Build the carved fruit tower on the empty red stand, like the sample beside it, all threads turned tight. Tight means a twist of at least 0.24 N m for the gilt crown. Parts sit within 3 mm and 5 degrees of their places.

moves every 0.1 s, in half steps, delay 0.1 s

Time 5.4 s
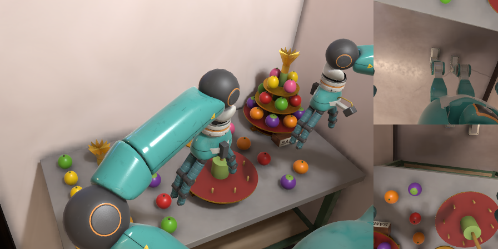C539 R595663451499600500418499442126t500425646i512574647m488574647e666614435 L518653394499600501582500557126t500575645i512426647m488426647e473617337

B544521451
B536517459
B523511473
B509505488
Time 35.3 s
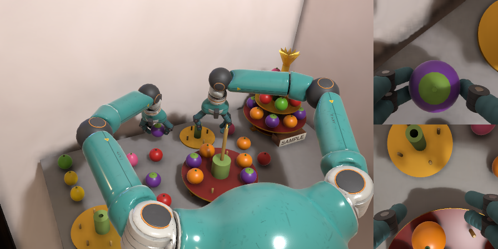C539 R534713514498598520600501505063t500460646i512539647m488539646e607652481 L487728530512592538596500471045t500531645i512469646m488470646e450665439

R592532541483506501500e555516496 L599468488500536500500
R590530539483504501500 L597470479500536500500t500489498m500508499
R586530537484504499500 L597470472500536500500
R571526531486504498500 L592472463500538500500e524482509
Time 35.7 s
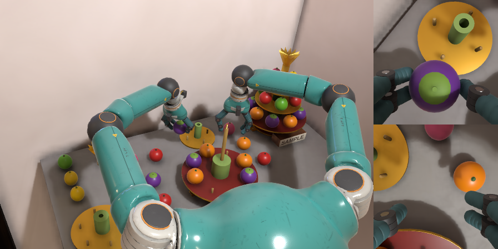C539 R554720523498600507600502501063t500460646i512539647m488539646e619656480 L508721526521592534585500447045t500531645i512468646m488470646e456662443

R554520524489504498500 L588472453499538498500i500509498
R528510514 L584470446499536498500t500490498
R509504506 L582472443500536500500i500508499m500507499
L578472441500536500500
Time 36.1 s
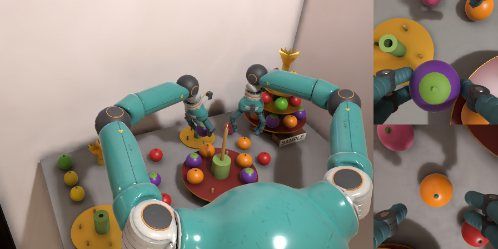C539 R567724528499600499600501498063t500460646i512539647m488539646e623659480 L531715514531592525564500423046t500532645i512468646m488470647e462658444

L572474440499534498500
L560478447499530498500t500491498
R499500498 L545482460500522500500
L524490479500512500500
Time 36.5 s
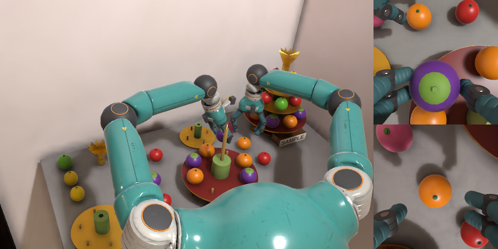C539 R567724528499600499600501498063t500460646i512539647m488539646e623659480 L544710503536592518545500411046t500532645i512468647m488469647e465657445

hold
L500500500
hold
R500504500 L500504500m500506498
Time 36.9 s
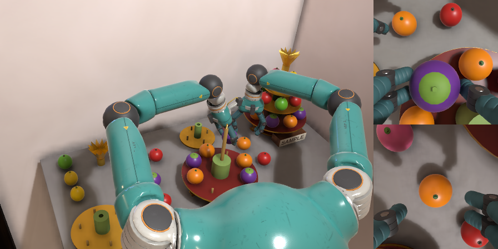C539 R566724528499600499600501498063t500460646i512539647m488539646e623659480 L547708500536592516541500409046t500532645i512468647m488469647e466656445

R500524500 L502522499t500492498i500507498
R500544500 L500542497
R500554500 L500552500t500490498i500508498m500507499
R499554498t500504500i500496500m500496500 L500552500t500492498i500507499m500506499
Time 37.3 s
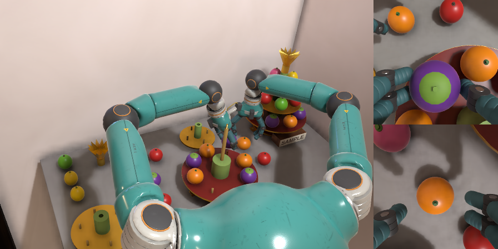C539 R567730528499600499600501498063t500460646i512539647m488539646e623662480 L547715500536592516541500409046t500532645i512468646m488469646e466658446

R500542500t500505500i500495500m500495500 L500540500t500497500i500502500m500502500e501512502
R500528500t500505500i500495500m500495500 L499528498t500501500i500499500m500499500e501506502
R500514500t500505500i500495500m500495500 L500512500t500502500i500498500m500498500
Rt500505500i500495500m500495500 L500506500t500503500i500497500m500497500
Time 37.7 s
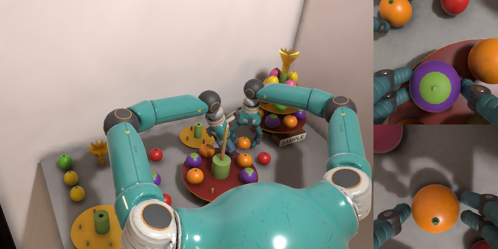C539 R566739528499600499600501498053t500464646i512535647m488535647e623666481 L547723500536592516541500409049t500533645i512467647m488468646e466662446

Rt500504499i500496499m500497500 Lt500504500i500496500m500496500
R500498500t500513497i500490498m500491498 L500498500t500505500i500496500m500495500
R500488500t500522493i500484496m500484496 L500488500
R500474500i500483496m500484496 L500474500t500502500
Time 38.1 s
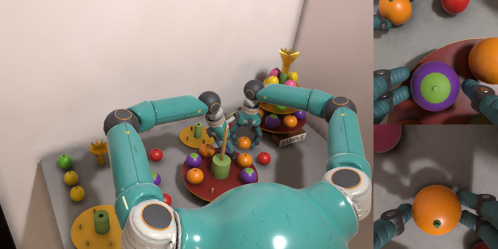C539 R567739528499600499600501498047t500468645i512532647m488531646e623666481 L547723500536592516541500409057t500538645i512463647m488464646e466663446

R500458497t500520494 L493460500
R501446492t500518496i500485497m500485497 L481450505t500502500i500498500m500498500
R501438474t500516496m500486497 L462444509
R503434455t500515496i500486497m500487497 L440444510
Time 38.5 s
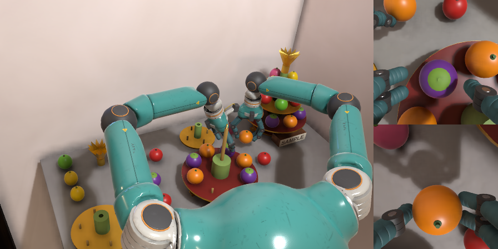C539 R567729527499600500600501498046t500469645i512531646m488531646e624662480 L544713500536592516541500409061t500540645i512462647m488462646e464659445

R507434437i500488498m500488498e538454481 L419460499
R509438423t500514497m500489498 L407482483
R507444414i500489498 L404504470
R504452409t500513497m500489498 L407520460
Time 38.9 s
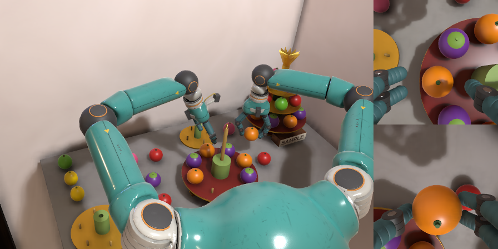C539 R568713509499600500600501498046t500468645i512532647m488531646e635652474 L524707498537592517541500409062t500541645i512461647m488461646e448656437

R497460407m500490498 L410528455
R487470404t500512497 L414532453
R476480403 L414536450e433506435
R469488403i500490498e489478498 L418538449
